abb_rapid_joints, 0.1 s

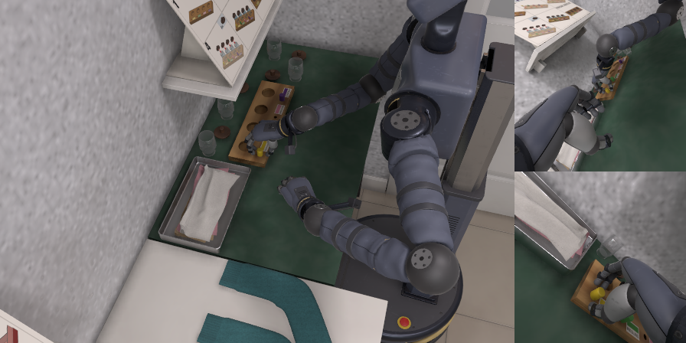R joints 23 3 -57 99 -18 -83 50, 489 55 44, 18 -6 -98, 98 11 17, 30, tips 15 24 125, 24 69 125, 6 69 125, -10 41 61, -22 40 56. L joints 80 111 -116 138 128 -19 -74, 299 270 157, 21 -27 -94, -57 74 -35, 40, tips 15 -19 124, 21 -74 125, 4 -74 126, -13 -75 122, -28 -77 110. Torso joints 757. Base. Camera 67 1087 1372, 24 -57 -79, -94 -33 -5
T_ROB_R: MoveAbsJ [22.6,2.5,-57.3,99.5,-18.4,-82.9,50.0], vmax, fine, tool0;
T_ROB_R: g_MoveTo 30.2;
T_ROB_R: Set_thumb [15.1,24.1,124.6];
T_ROB_R: Set_index [23.6,69.4,125.3];
T_ROB_R: Set_middle [5.9,69.2,125.0];
T_ROB_R: Set_ring [-10.0,41.0,61.4];
T_ROB_R: Set_little [-21.6,39.5,56.2];
T_ROB_L: MoveAbsJ [80.0,111.4,-116.1,138.0,128.4,-19.4,-74.2], vmax, fine, tool0;
T_ROB_L: g_MoveTo 40.1;
T_ROB_L: Set_thumb [14.7,-19.2,124.4];
T_ROB_L: Set_index [21.0,-74.3,125.1];
T_ROB_L: Set_middle [3.6,-74.4,125.5];
T_ROB_L: Set_ring [-12.6,-75.1,121.7];
T_ROB_L: Set_little [-27.5,-76.7,109.5];
Set_torso [756.6];
Set_base [0.0,0.0,0.0];

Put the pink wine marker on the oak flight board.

T_ROB_R: MoveAbsJ [23.0,2.2,-57.0,100.5,-18.1,-84.2,49.3], vmax, fine, tool0;
T_ROB_R: g_MoveTo 30.6;
T_ROB_R: Set_thumb [15.3,23.5,124.6];
T_ROB_R: Set_index [23.6,69.5,125.3];
T_ROB_R: Set_middle [5.9,69.1,125.0];
T_ROB_R: Set_ring [-10.0,40.8,63.0];
T_ROB_R: Set_little [-21.1,39.1,59.1];
T_ROB_L: MoveAbsJ [80.0,111.4,-116.2,138.0,128.4,-19.4,-74.2], vmax, fine, tool0;
T_ROB_L: g_MoveTo 40.0;
T_ROB_L: Set_thumb [14.8,-19.8,124.4];
T_ROB_L: Set_middle [3.6,-74.5,125.5];
T_ROB_L: Set_little [-27.4,-76.4,109.5];
